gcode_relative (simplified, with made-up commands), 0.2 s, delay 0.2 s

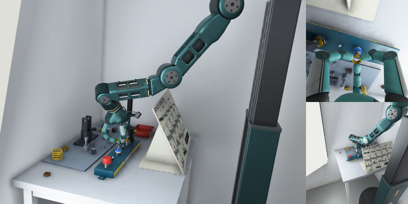R 449 106 86, -10 -4 -99, 24 97 -6, 21, tips 0 -19 136, 15 9 136, -17 10 136. Base. Camera 56 1152 563, 23 -94 -25, -96 -25 8

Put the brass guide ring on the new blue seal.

G91 G1 X0.0 Y0.0 Z0.0 A0.0 B0.0 C0.0 S5.8
M100 (middle) 1.0 0.0 0.1
